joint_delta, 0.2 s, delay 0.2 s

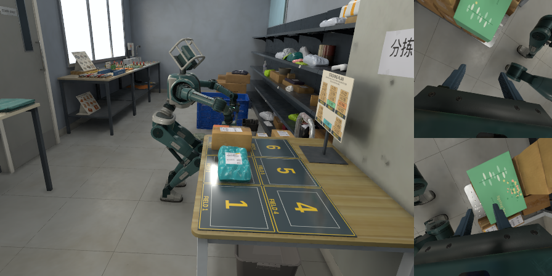R joints 80 34 -110 109 64 -55 3, 418 -73 597, 17 22 -96, 98 -17 13, 44. L joints 78 53 -95 103 91 -68 -25, 439 198 651, -3 -25 -97, -95 -29 11, 74. Torso joints 188. Base. Camera 291 -2150 1307, -3 94 -34, 100 4 3

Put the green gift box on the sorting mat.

R490513452367545542316500 L436369446469349530783500 T501 B500500500
